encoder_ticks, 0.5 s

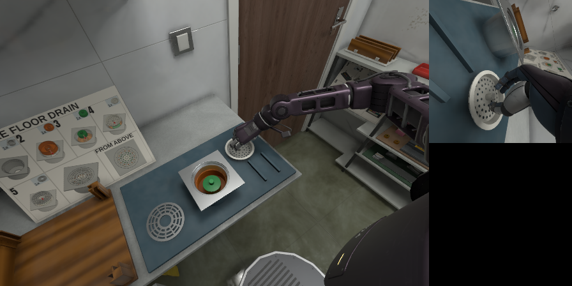R joints 60 54 -82 99 89 -33 -57, 508 -131 943, 38 4 -92, 9 99 8, 26, tips 13 20 104, 20 59 105, 5 59 105, -8 34 56, -18 33 50. Torso joints 761. Base. Camera 182 183 1512, 54 -34 -77, -61 -78 -9
2736,2665,1112,3177,3062,1674,1399,26,13,20,104,20,59,105,5,59,105,-8,34,56,-18,33,50,761,0,0,2048

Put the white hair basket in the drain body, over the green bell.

2718,2656,1111,3158,3065,1689,1378,21,13,25,104,20,55,105,5,54,105,-8,34,55,-18,33,49,761,0,0,2048
